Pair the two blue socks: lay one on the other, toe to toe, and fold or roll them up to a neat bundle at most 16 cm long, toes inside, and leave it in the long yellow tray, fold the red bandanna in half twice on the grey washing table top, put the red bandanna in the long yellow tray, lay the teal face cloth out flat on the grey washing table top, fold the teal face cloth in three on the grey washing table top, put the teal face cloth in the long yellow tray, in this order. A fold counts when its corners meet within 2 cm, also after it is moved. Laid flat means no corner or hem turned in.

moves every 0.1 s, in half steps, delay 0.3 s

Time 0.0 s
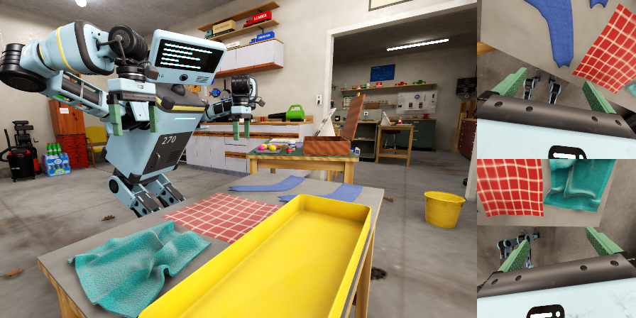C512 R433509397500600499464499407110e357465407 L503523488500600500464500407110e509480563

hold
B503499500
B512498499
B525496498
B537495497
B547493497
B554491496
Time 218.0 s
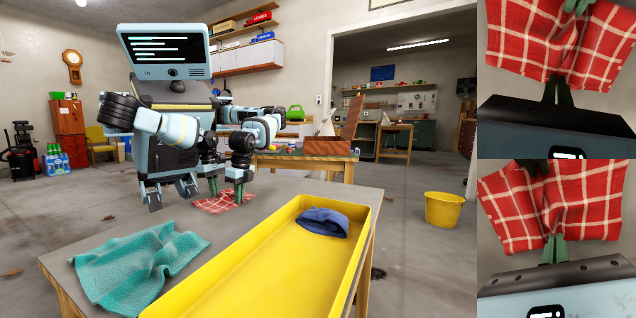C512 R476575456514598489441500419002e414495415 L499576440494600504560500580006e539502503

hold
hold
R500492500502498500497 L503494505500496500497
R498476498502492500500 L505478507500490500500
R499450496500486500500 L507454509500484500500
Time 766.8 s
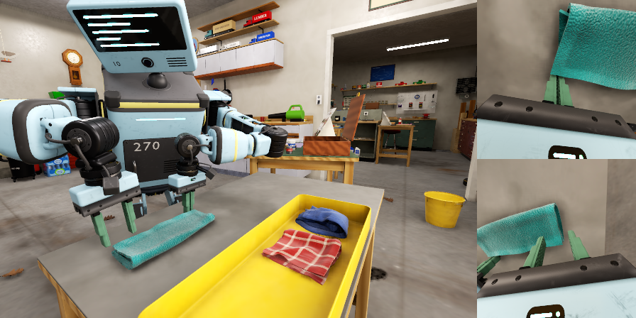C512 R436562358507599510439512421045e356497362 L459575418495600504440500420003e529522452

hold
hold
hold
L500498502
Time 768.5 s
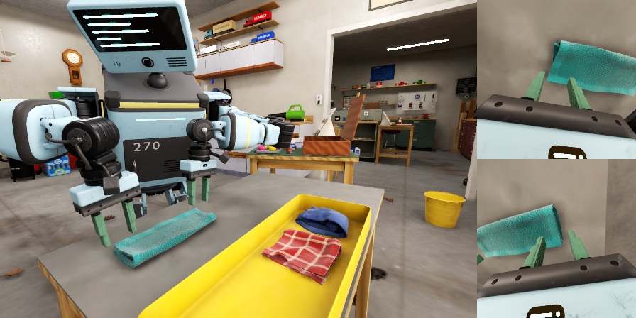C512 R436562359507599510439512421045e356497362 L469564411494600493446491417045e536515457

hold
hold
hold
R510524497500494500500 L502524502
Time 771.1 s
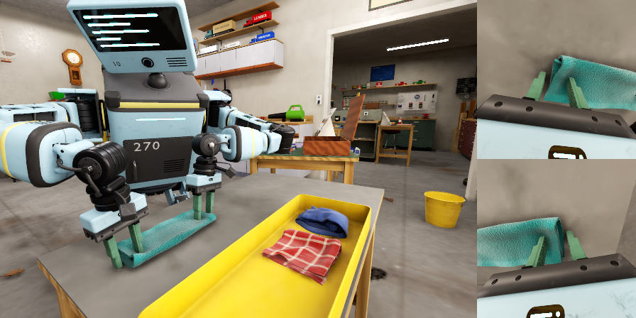C512 R440574358507599511448513416035e361503362 L472575409494599489448487415036e537521460

R505508509500500502490 L493506491500500500490
R503508508500502502492 L493506489502500500492
R505508511500500500493 L493506489502500500492
R505508509500500500495 L493508491502500498495
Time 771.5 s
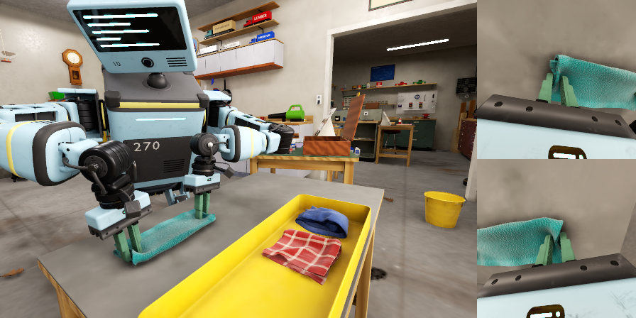C512 R441574360507599511448513416015e362503362 L471575408494599489448487415016e536521459

R505506509500500500495 L493506491
R503506506
hold
R501508504
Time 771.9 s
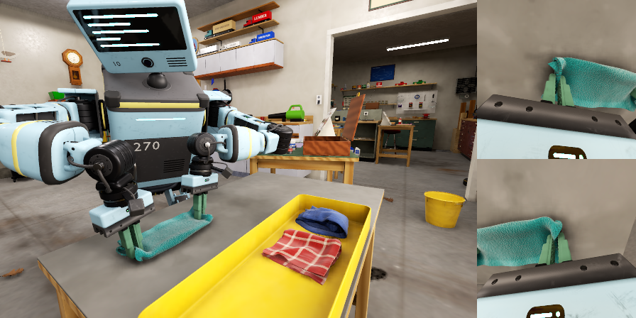C512 R442573362507599511448512416008e363503362 L469574406495599490448488415007e535521457

hold
hold
R500498502500500502500 L498496498498500502500
R500484502 L498484498495502503500
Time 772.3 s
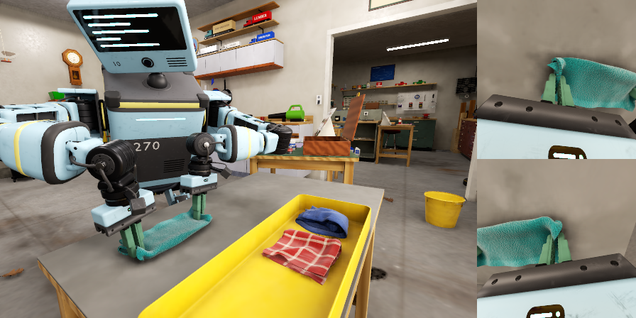C512 R442573362507599510448512416008e363503362 L469574405495599490448489415007e534521456

R502466500498500502500 L501466494493502507500
R503452496497502504500 L501450490491502507500
R504450484497504504500 L505448477491506507500
R507456467498508502500 L512456459493508505500
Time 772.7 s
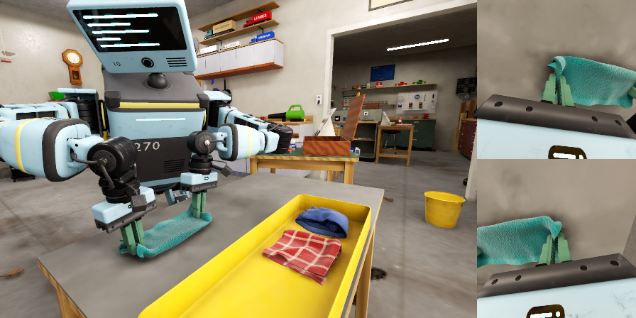C512 R442571362506599510448511416008e363503362 L469572405493599488448486416007e535520456

R507466450500510500500 L518466440496510501500
R508474443500512500500e514482500 L520472428498512500500e485474474
R509478437498512500500 L523476422500512500500e482474471
R509476437498512500500 L525476423500512500500e476480468
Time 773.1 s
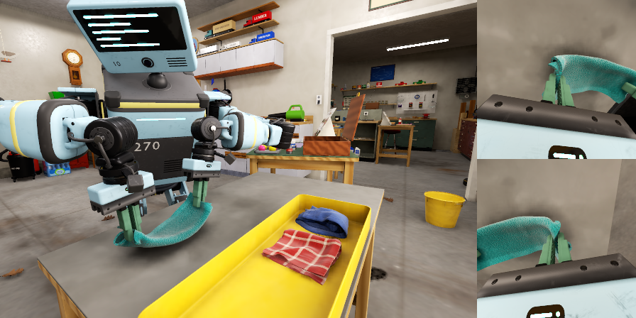C512 R443561357504600508444509418007e364498361 L471562398488598483445479419006e536516457

R509476437500512500500 L525476423500512500500e474480468
R509478437500512500500 L525476425498512500500e470478466
R509478437500512500500 L523476424498514500500e467478465
R509478439498514500500 L523478424498514500500e461480462
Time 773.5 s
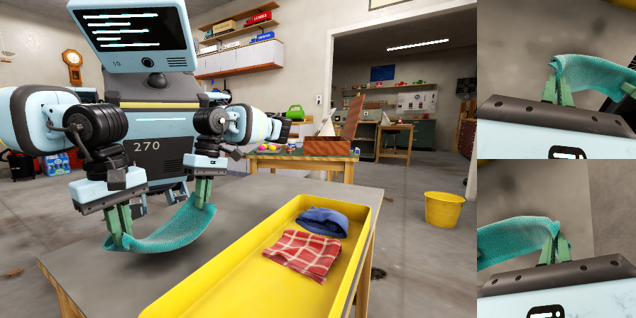C512 R445556344505600507437509423007e368495361 L476556381487598484438479425006e532511451

R508478441498514500500 L522478426498512500500e457478462
R508480445500512500500 L522478432500510500500
R506484458500508500500 L517482448500508500500
R504490472498506500500 L511492467498506500500
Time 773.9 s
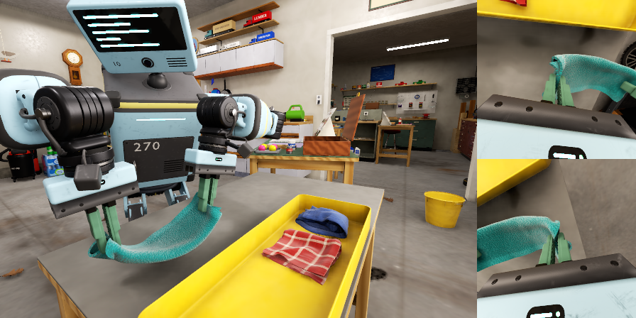C512 R447551330506600507430509429007e375493362 L482551365485598485431479431006e525506443

R502494486 L506496485
hold
hold
L500500500
